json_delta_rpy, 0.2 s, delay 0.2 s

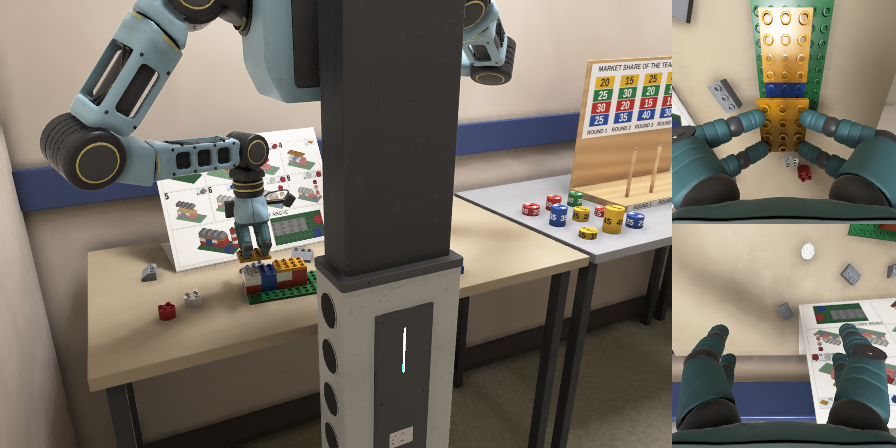R 367 -187 257, 0 0 -100, 0 100 0, 112, tips 19 -66 131, 19 66 131, -19 66 131, -19 -66 131. L 189 140 77, 0 0 -100, -99 12 0, 29, tips 19 21 109, 19 -24 109, -19 -23 109, -19 22 109. Base. Camera -775 386 510, 86 -38 -35, -41 -91 -2

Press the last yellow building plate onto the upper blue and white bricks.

{"left": {"position": {"x": 0.0, "y": -0.2, "z": -1.4}, "grip": 0.12}}
